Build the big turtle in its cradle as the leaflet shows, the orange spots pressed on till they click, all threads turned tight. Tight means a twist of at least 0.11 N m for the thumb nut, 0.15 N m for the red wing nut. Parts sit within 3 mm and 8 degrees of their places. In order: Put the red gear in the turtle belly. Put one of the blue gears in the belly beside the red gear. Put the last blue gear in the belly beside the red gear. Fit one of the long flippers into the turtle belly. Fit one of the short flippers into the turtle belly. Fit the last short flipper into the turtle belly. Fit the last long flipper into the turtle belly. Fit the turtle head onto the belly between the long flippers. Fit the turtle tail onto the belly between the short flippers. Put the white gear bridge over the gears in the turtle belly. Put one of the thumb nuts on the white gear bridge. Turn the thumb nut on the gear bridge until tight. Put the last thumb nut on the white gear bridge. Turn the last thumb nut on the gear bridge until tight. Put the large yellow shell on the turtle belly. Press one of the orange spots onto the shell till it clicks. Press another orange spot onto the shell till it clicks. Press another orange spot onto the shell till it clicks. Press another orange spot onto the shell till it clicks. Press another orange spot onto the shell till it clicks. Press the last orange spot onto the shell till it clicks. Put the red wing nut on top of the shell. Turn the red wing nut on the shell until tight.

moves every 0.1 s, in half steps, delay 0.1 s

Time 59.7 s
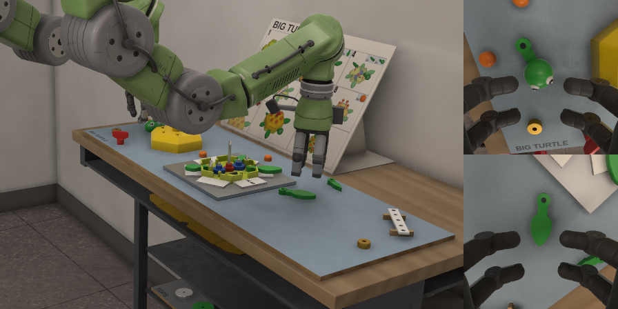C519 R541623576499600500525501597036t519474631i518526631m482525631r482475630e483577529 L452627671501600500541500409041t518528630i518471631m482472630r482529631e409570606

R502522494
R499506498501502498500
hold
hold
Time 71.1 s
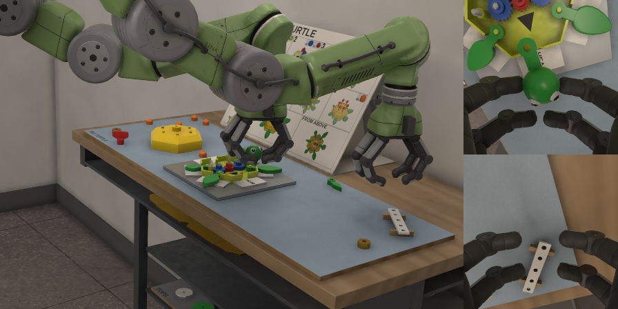C519 R575619563500600500596500528034t519475631i518525631m482524630r482476631e505566529 L515623580499600501596501529029t518522631i518477631m482488628r482511628e440572582

L495524503m500497501
Li500504499m500497501r500503501
Lt500498499
hold
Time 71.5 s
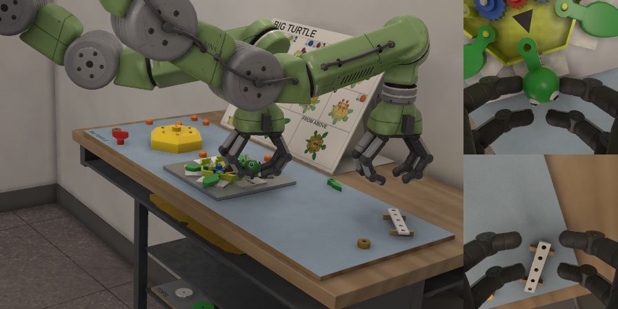C519 R575619563500600500596500528034t519475631i518525631m482524630r482476631e505566529 L515626580500600500596500528029t518522631i518477631m482485629r482514630e439573582

L498500501501500498500t500497499i500505498
Lt500496498i500507497m500502499r500498499
L498498501t500495498i500508497m500503499r500497499
R493496502 Lt500494497i500509496m500504498r500496498
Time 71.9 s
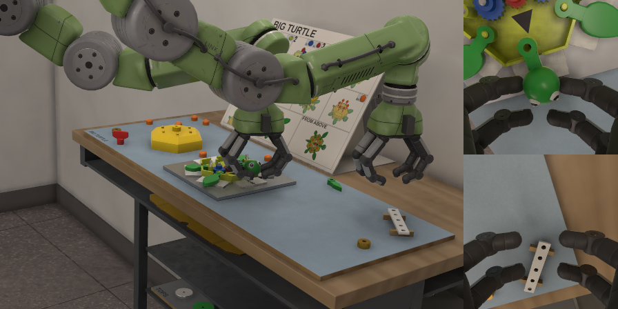C519 R575619563500600500596500528034t519475631i518525631m482524630r482476631e505566529 L515626580500600500596500529029t518522631i518477631m482485629r482514629e438574582

Lt500494498
Lt500495498i500508497
Lm500500501r500500501
Li500507498m500499501r500501501
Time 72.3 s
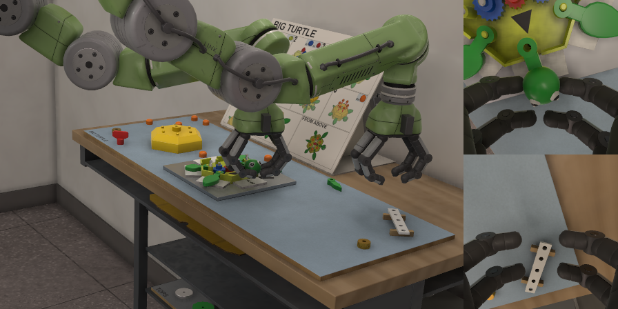C519 R574619563500600500596500528034t519475631i518525631m482524630r482476631e505566529 L515626580500600501596500528028t518522631i518478631m482488628r482511628e438574582

L496500499500504500500t500496498i500506498m500498501r500502501
L497502497500510500500t500497499i500505498m500497501r500503501
L497506497500512500500i500504498r500503501
L497508497t500498499i500504499m500497501
L496510499t500497499m500499501
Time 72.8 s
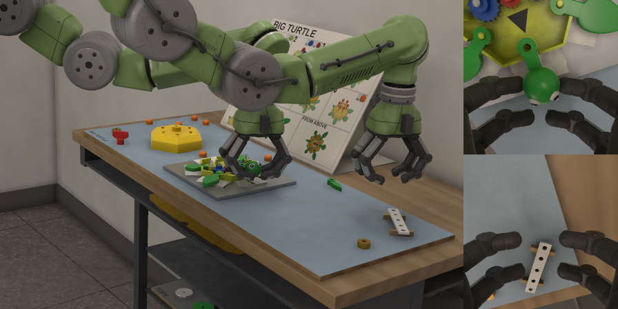C519 R574619563500600500596500528034t519475631i518525631m482524630r482476631e505566529 L515627580500600501597500523029t518522631i518477631m482486629r482513629e438574582

L498512501i500506498r500499500
L498512501t500496498i500508497m500502499r500498499
L498510501t500495498m500503499
hold
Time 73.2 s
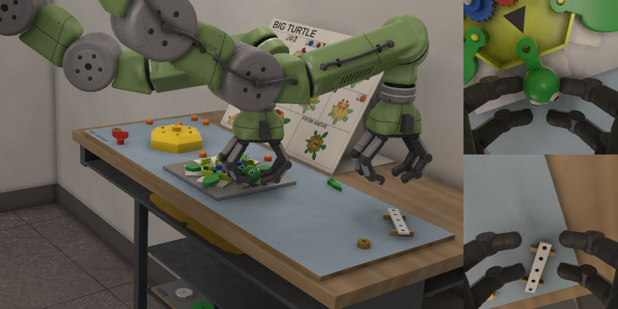C519 R574619563500600500596500528034t519475631i518525631m482524630r482476631e505566529 L515630580500600501597500522029t518522631i518477631m482485630r482513629e438575582

L498500499
hold
hold
Lt500496498i500506497m500499500
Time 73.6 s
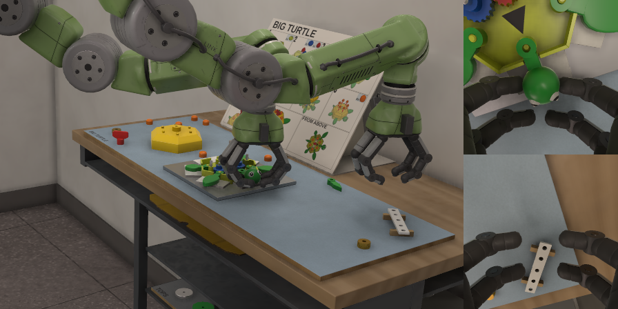C519 R574619563500600500596500528034t519475631i518525631m482524630r482476631e505566529 L515630580500600501597500522029t518522631i518477631m482488629r482512629e438575582

hold
L496500501r500501500
L495500503t500497499i500506498
hold
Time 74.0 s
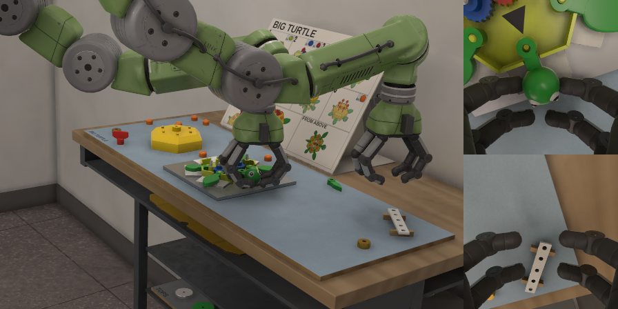C519 R574619563500600500596500528034t519475631i518525631m482524630r482476631e505566529 L515630579500600500597500522029t518522631i518477631m482487629r482512629e438575582

Lt500496499
Li500507498r500499500
Lt500496498
Rt500505500i500495500m500496501r500505500 L496498501t500497499i500504499
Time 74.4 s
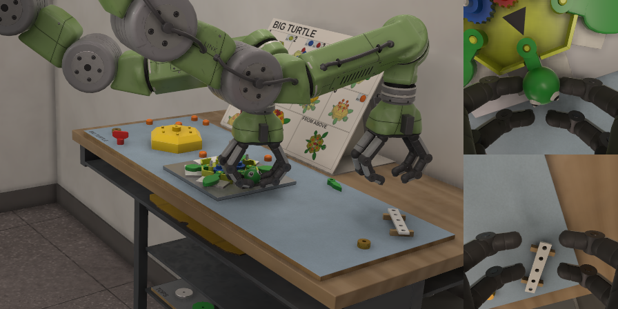C519 R574619563500600500596500528034t519475631i518525631m482524630r482476631e505566529 L515631580500600501598500522029t518522631i518477631m482487629r482513629e438575582

L496496501t500499500i500501500r500501500
Rt500501500i500499500m500499500r500501500 Lt500501500i500499500m500499500r500502500
Rt500502499i500496498m500496498r500504498 L498496499t500502500i500498500m500498500r500503500
Rt500501500i500498500m500498500r500501500 L498490499t500502499i500498499m500497500r500503500
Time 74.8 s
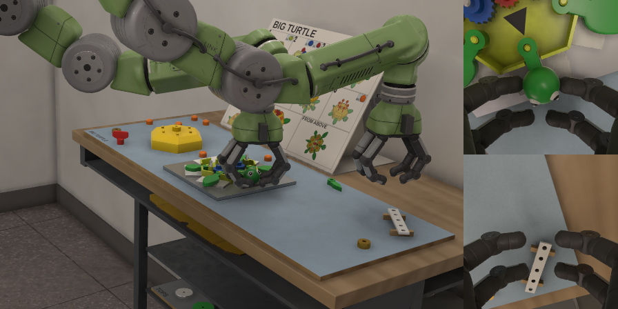C519 R574619563500600500596500528027t519479631i518522631m482522631r482479631e505566529 L515630580500600501597500522031t518524632i518476631m482486629r482514629e438575582

Rt500501499i500495498m500495498r500505498 L498474501t500503499i500497499m500497500r500503500
R495500505t500499501i500500501m500500501r500500501 L489452509500496500500t500506500i500493500m500489501r500511501
R485504517t500501501 L471430529500490500500t500503500i500495500m500489501r500511501
R472508534500498500500t500501501 L452424551500482500500i500498500m500491501r500509501
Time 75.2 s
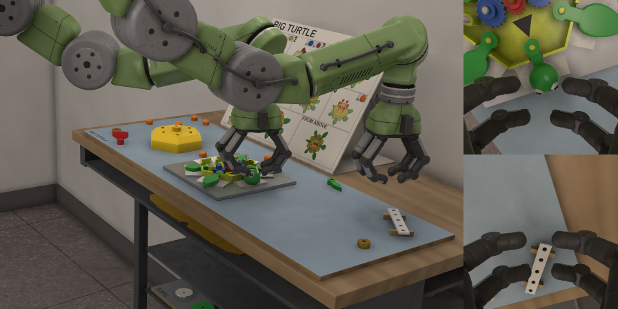C519 R574619564500600500596500528023t519479630i518518630m482518630r482482630e505566529 L513623581500600501597499524040t518528631i518472631m482480629r482520629e437574582

R455516558500494500500t500501500 L434440571499476502500i500502500m500495501r500505501
R443524576500492500500 L425464583499470502500t500499500
R439528583500494500500e486506519 L421482588499468502500e442492523
R446524574501494498500 L421494590499468502500e445494520
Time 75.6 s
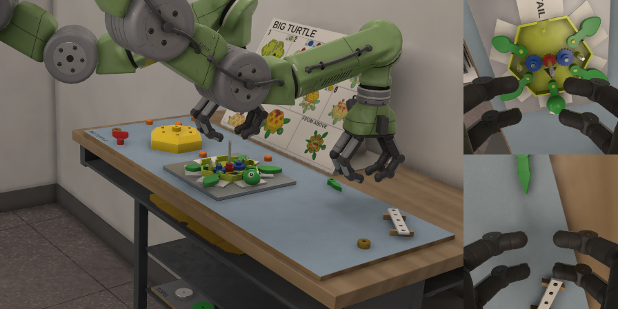C519 R564624577500600500595500532023t519481631i518520631m482520631r482481631e501568534 L500612597501600500590499543040t518528631i518472631m482473630r482527630e427572587

R461516551 L419502589501468502500e448500516
R475508528 L419506587501468502500e453506514
L420510586501468502500e457508511
R496500501 L419514587501468502500e462508508
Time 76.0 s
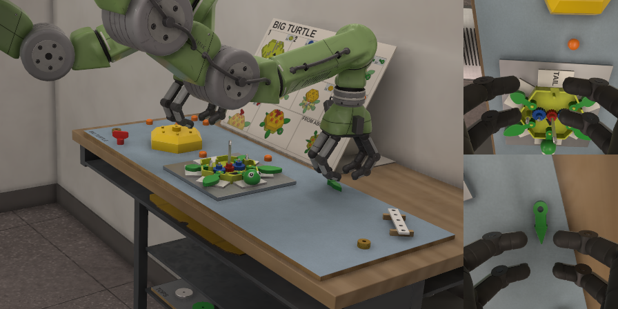C519 R557627587501600500594500534023t519480631i518520631m482520631r482481631e497569539 L483612616501600500578499563039t518528631i518473631m482473631r482527630e415573590

L419516589501468502500e469508508
R498498499500498500500 L418518591501468502500e475508508
L419516589502468501500e479506509
R501498498 L419516589502468501500
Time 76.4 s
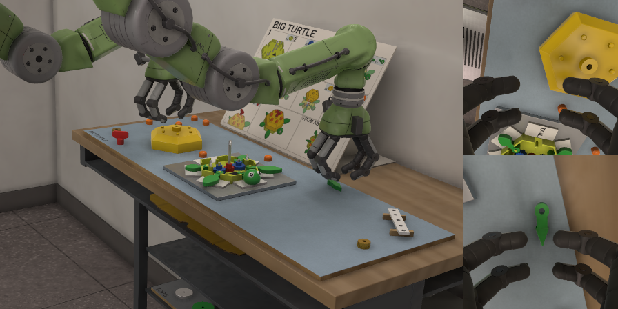C519 R557627588500600500594500535023t519481631i518520631m482520631r482481631e496569539 L466616636501600500561500580039t518528631i518473631m482473631r482527630e407575592

L419516589501468502500
L417520589501468502500
L419530587502468501500
L431536574502474501500
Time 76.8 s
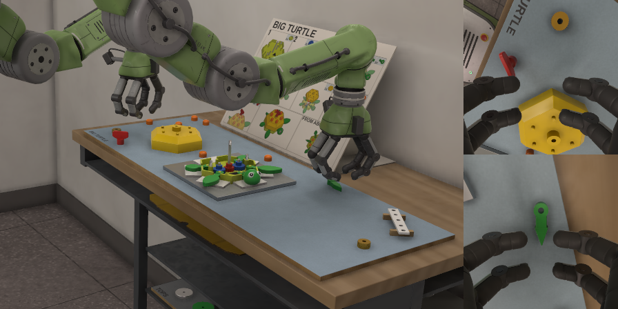C519 R557627587500600500594500535023t519480631i518520631m482520631r482481631e497569539 L449620656501600499540500592039t518528631i518473631m482473631r482527630e404576595

L456536546501484502500
L478528521502492501500
L490514506
hold
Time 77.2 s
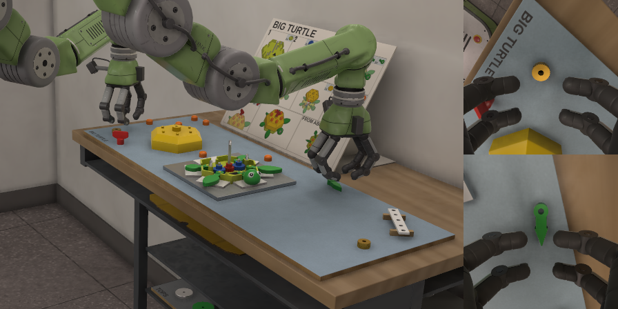C519 R557627588501600500594500535023t519480631i518520631m482520631r482481631e497569539 L441627665501600499530501595039t518528631i518473631m482473631r482527630e403579599

hold
L501500498
hold
hold
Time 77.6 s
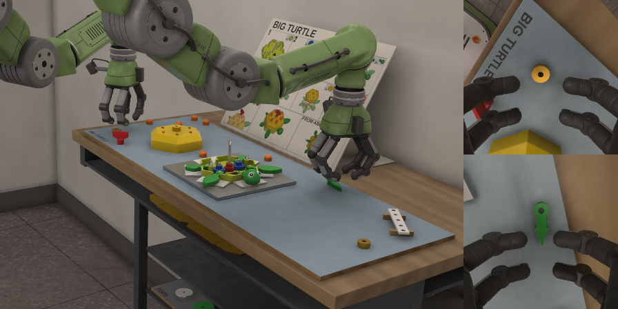C519 R557627587501600500594500535023t519480631i518520631m482520631r482481631e497569539 L441627665501600500530500595039t518528631i518473631m482473631r482527630e403579599

L501500498
R501500496
hold
hold
hold
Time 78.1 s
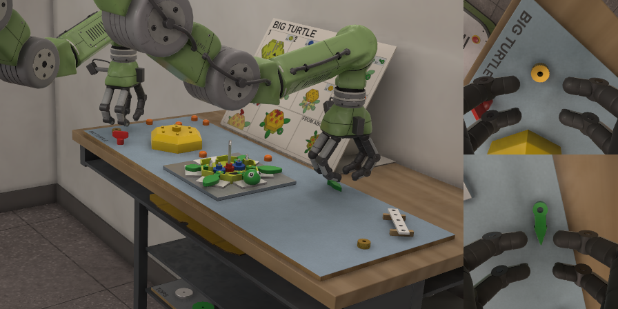C519 R558627587500600500594500535023t519480631i518520631m482520631r482481631e497569539 L441627665501600500530500595039t518528631i518473631m482473631r482527630e403579599

R498508499500502500500
R498520499
R498526499500502500500
R499526498
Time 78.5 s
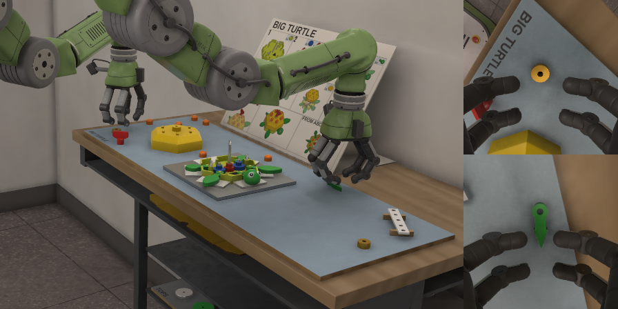C519 R557630587500600500594500534023t519480631i518520631m482520631r482481631e497569539 L441627665501600500530500595039t518528631i518473631m482473631r482527630e403579599

R499522498
R499512498
R499504498
hold
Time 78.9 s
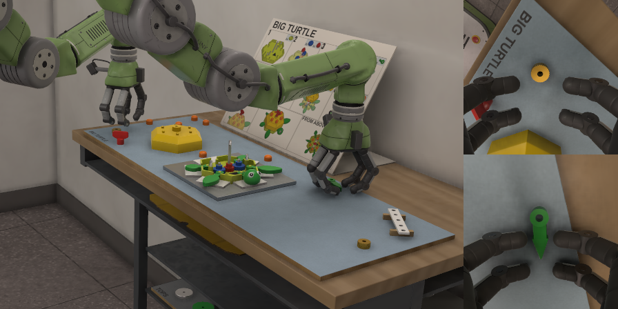C519 R558634587500600500594500533023t519480631i518520631m482520631r482481631e497570539 L441627665501600500530500595039t518528631i518473631m482473631r482527630e403579599

R499500498
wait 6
Rt500505500i500495500m500495500r500505500
R499502498
Ri500495500m500495500r500505500
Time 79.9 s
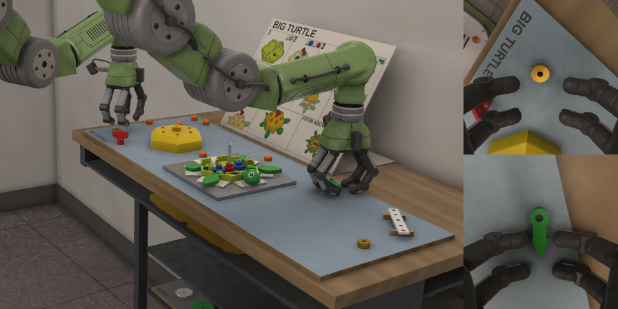C519 R558635587501600500594500533017t519484630i518517631m482517631r482484631e497570539 L441627665501600500530500595039t518528631i518473631m482473631r482527630e403579599

Rt500503500i500495500m500495500r500505500
Rt500503500i500495500m500495500r500505500
Rt500499500i500499500m500499500r500501500
Rt500501498i500495497m500497497r500503497
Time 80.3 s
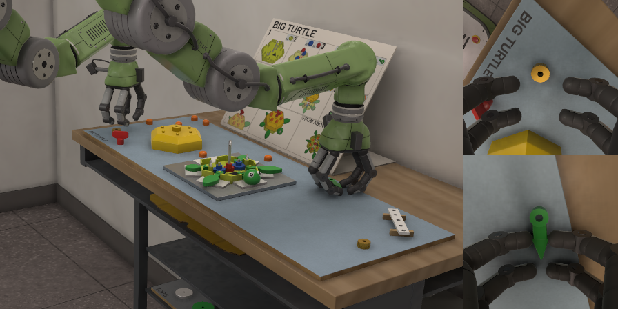C519 R558635587501600500594499533013t519486631i518514631m482512631r482488631e497570539 L441627665501600500530500595039t518528631i518473631m482473631r482527630e403579599

Rt500504497i500491495m500493495r500507495
R497500497t500506496i500489494m500491494r500509494
Ri500491495
Rt500506498i500491496m500496499r500504499
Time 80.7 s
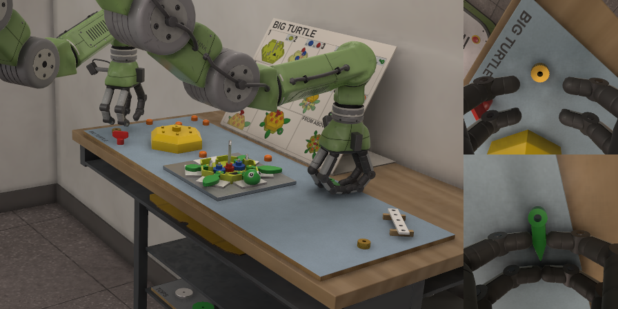C519 R557635587500600500594500533011t519486629i518513629m482507626r482494626e497570539 L441627665501600500530500595039t518528631i518473631m482473631r482527630e403579599

Rt500504499i500494498m500499501r500501501
Rt500503500i500495499m500500502r500499502
hold
Rt500503499
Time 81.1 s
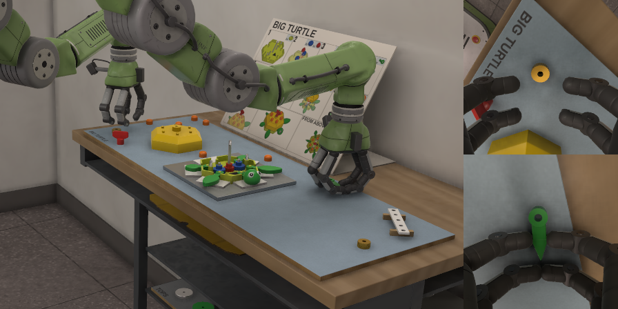C519 R557635587501600500594500533011t519486630i518513630m482507628r482493628e497570539 L441627665501600500530500595039t518528631i518473631m482473631r482527630e403579599

hold
R498492499500498500500
R496476499500496500500t500504498m500499499r500501499
R486462506500476500500t500503498m500500499
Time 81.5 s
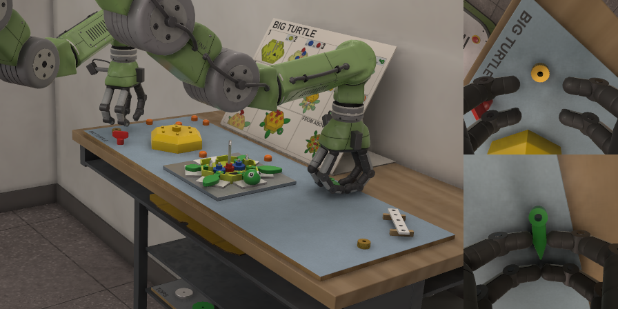C519 R557634587500600500594500534011t519486630i518513631m482507629r482492629e497570539 L441627665501600500530500595039t518528631i518473631m482473631r482527630e403579599

R470456517500442500500
R457462521500418500500t500504498i500493496m500499499r500502499
R451468526500410500500t500505498i500492496m500497499r500503499
R448472529499408502500t500506497i500491495m500496498r500504498
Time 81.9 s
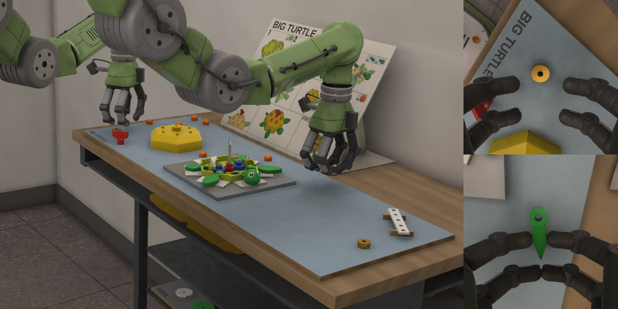C519 R550625591501600500569499573011t519486630i518513630m482507628r482493628e493571540 L441627665501600500530500595039t518528631i518473631m482473631r482527630e403579599

R447472533499406502500i500490495m500495498r500504498
R445472532500408500500t500507496i500489494m500495497r500505497
R441474531498408499500i500488494m500495497
R439474531498408501500t500509496i500487494m500493497r500507497
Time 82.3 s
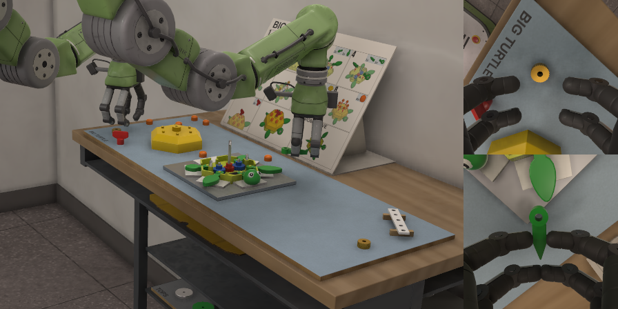C519 R539619599501600501506499600010t519486630i518513630m482506628r482494628e488571542 L441627665501600500530500595039t518528631i518473631m482473631r482527630e403579599

R437472532499408502500
R435474532499408502500
R432476529500406500500
R430478526500406500500
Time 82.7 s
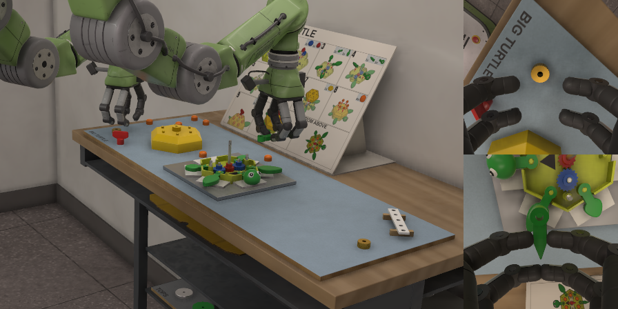C519 R525614606501600500440500580010t519487630i518513631m482506628r482494628e482569545 L441627665501600500530500595039t518528631i518473631m482473631r482527630e403579599

R428482526499408502500t499507496i500487493m500494496r500506496
R429488524499406502500
R428492521500404500500t500507497i500488494m500495497r500505497
R426502519500406500500
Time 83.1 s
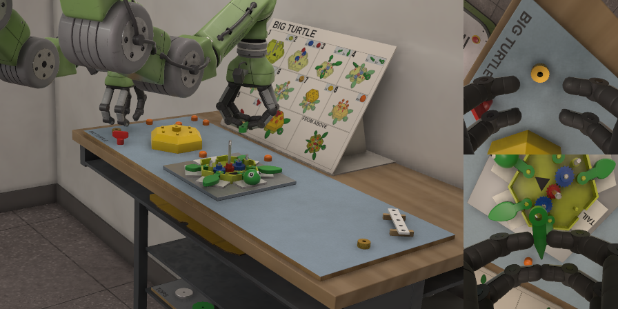C519 R509611612500600500402500521010t518487630i518513631m482506628r482494628e475567546 L441627665501600500530500595039t518528631i518473631m482473631r482527630e403579599

R425514516499408502500e468490497 Le501502502
R432536512499416502500t500506496
R446562508500430500500
R464570502500452500500
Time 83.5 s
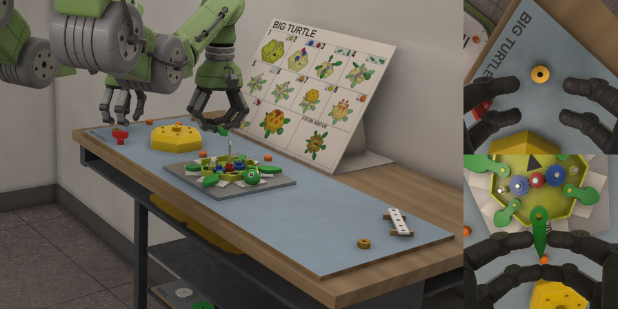C519 R494617616500600499410500456010t519487631i518513631m482506628r482494628e468566545 L441627665501600500530500595039t518528631i518473631m482473631r482527630e403580599

R483554501502476501500
R496534499
hold
R499502496t500506497i500490495m500496498r500504498
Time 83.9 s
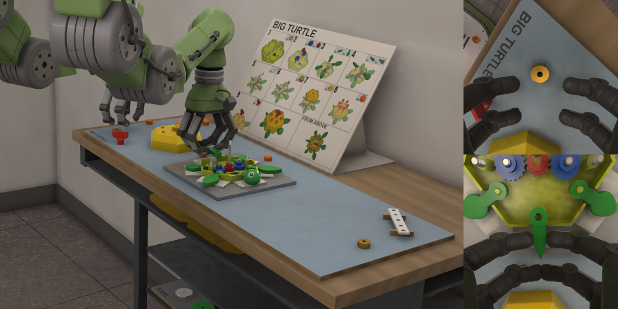C519 R491627617500600500419500441010t518486631i518513631m482506628r482494628e465571544 L441627665501600500530500595039t518528631i518473631m482473631r482527630e403580599

R499498498t500504498i500493496m500499499r500501499
Ri500494497m500500501r500500501
Rt500504499m500499500
Rr500501500
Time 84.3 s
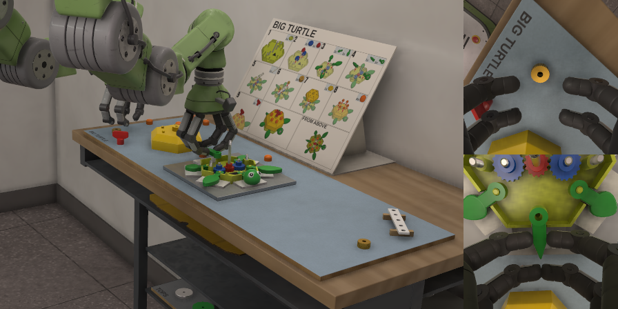C519 R491627617500600500419500442011t518486631i518513631m482507629r482493629e465571544 L441627665501600500530500595039t518528631i518473631m482473631r482527630e403580599

R501498498t500504498m500499499
hold
R501498496
hold
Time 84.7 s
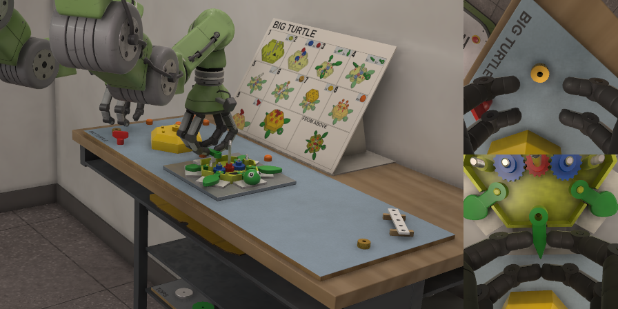C519 R491627617500600500419500442011t519486631i518513631m482507629r482493629e465571544 L441627665501600500530500595039t518528631i518473631m482473631r482527630e403580599

hold
R499500502500506500500
R499502504500510500500
R498506501
